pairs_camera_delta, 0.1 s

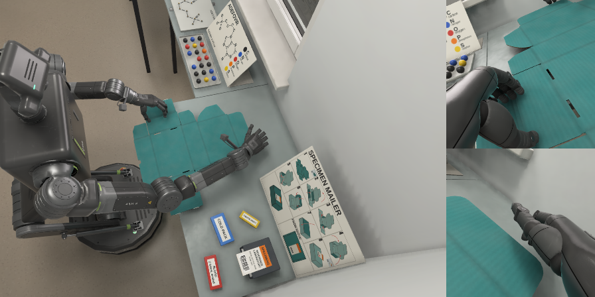R 122 -29 1314, -2 4 100, 75 -66 4, 0, tips 64 96 80, 24 80 105, 5 84 111, -13 78 105, -32 69 91. L -306 -145 1339, 20 63 75, -94 33 -2, 60, tips 15 -9 125, 21 -84 125, 4 -84 125, -12 -85 121, -28 -87 109. Base. Camera 1200, 10 -42 -90

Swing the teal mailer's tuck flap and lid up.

R: position x=-3 y=+12 z=+26 rotation rx=+0.0 ry=-0.1 rz=+0.0 thumb thumb_x=+0 thumb_y=+0 thumb_z=+0 middle middle_x=+0 middle_y=+0 middle_z=+0 ring ring_x=+0 ring_y=+0 ring_z=+0 little little_x=+0 little_y=+0 little_z=+0 | L: position x=+0 y=+2 z=+4 rotation rx=-0.1 ry=-0.1 rz=-0.1 grip=-5 thumb thumb_x=+0 thumb_y=-5 thumb_z=-1 index index_x=+0 index_y=+3 index_z=+0 middle middle_x=+0 middle_y=+1 middle_z=+0 ring ring_x=+0 ring_y=+0 ring_z=+0 little little_x=+0 little_y=+0 little_z=+0 | base forward=+0 left=+0 turn_left=+0.0
